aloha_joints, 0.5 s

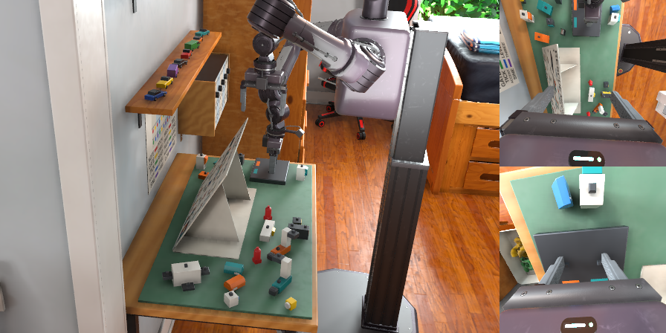R joints 75 38 -118 110 -57 -24 155, 340 -147 41, 2 0 -100, -5 100 0, 72. L joints 125 30 -107 127 -73 24 95, 354 79 341, 0 0 -100, -100 2 0, 110. Torso joints 740. Base. Camera 94 1689 954, 16 -88 -45, -98 -20 4
[2.175, 0.528, -1.864, 2.217, -1.272, 0.425, 1.653, 1.00, 1.310, 0.671, -2.057, 1.917, -1.001, -0.422, 2.699, 0.65, 0.740, 0.000, 0.000, 0.000]

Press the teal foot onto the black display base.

[2.173, 0.527, -1.866, 2.213, -1.272, 0.425, 1.649, 1.00, 1.307, 0.670, -2.060, 1.919, -1.006, -0.414, 2.697, 0.76, 0.740, 0.000, 0.000, 0.000]
